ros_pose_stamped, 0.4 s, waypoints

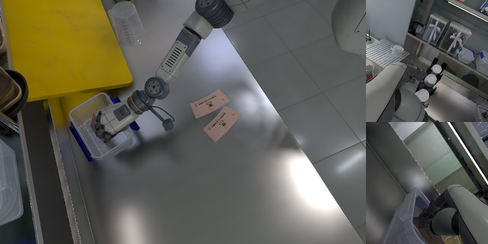R 482 -612 60, 30 -47 -83, 79 -37 49, 0, tips 15 39 126, 21 53 126, 3 51 127, -13 47 122, -28 49 109. L 541 56 464, -9 -84 -54, -100 9 3, 96, tips 15 12 123, 21 -106 124, 4 -106 125, -13 -107 122, -28 -104 102. Camera 696 -215 838, -39 -23 -89, -38 92 -7
right_pose: {position: {x: 0.4825, y: -0.6117, z: 0.0600}, orientation: {x: 0.827, y: 0.481, z: 0.012, w: 0.291}}
right_gripper: {position: 0.0000}
right_thumb: {thumb_x: 0.0147, thumb_y: 0.0390, thumb_z: 0.1261}
right_index: {index_x: 0.0207, index_y: 0.0526, index_z: 0.1263}
right_middle: {middle_x: 0.0033, middle_y: 0.0508, middle_z: 0.1267}
right_ring: {ring_x: -0.0128, ring_y: 0.0473, ring_z: 0.1218}
right_little: {little_x: -0.0277, little_y: 0.0492, little_z: 0.1094}
left_pose: {position: {x: 0.5406, y: 0.0558, z: 0.4642}, orientation: {x: 0.598, y: -0.640, z: 0.315, w: 0.364}}
left_gripper: {position: 0.0960}
left_thumb: {thumb_x: 0.0150, thumb_y: 0.0120, thumb_z: 0.1231}
left_index: {index_x: 0.0211, index_y: -0.1056, index_z: 0.1242}
left_middle: {middle_x: 0.0040, middle_y: -0.1062, middle_z: 0.1253}
left_ring: {ring_x: -0.0126, ring_y: -0.1069, ring_z: 0.1215}
left_little: {little_x: -0.0282, little_y: -0.1044, little_z: 0.1022}

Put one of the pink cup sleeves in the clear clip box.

right_pose: {position: {x: 0.4827, y: -0.6120, z: 0.0589}, orientation: {x: 0.826, y: 0.482, z: 0.011, w: 0.292}}
right_thumb: {thumb_x: 0.0162, thumb_y: 0.0550, thumb_z: 0.1206}
right_index: {index_x: 0.0202, index_y: 0.0436, index_z: 0.1228}
right_middle: {middle_x: 0.0043, middle_y: 0.0478, middle_z: 0.1242}
right_ring: {ring_x: -0.0127, ring_y: 0.0501, ring_z: 0.1217}
right_little: {little_x: -0.0282, little_y: 0.0522, little_z: 0.1099}
left_pose: {position: {x: 0.5404, y: 0.0557, z: 0.4642}, orientation: {x: 0.598, y: -0.640, z: 0.315, w: 0.365}}
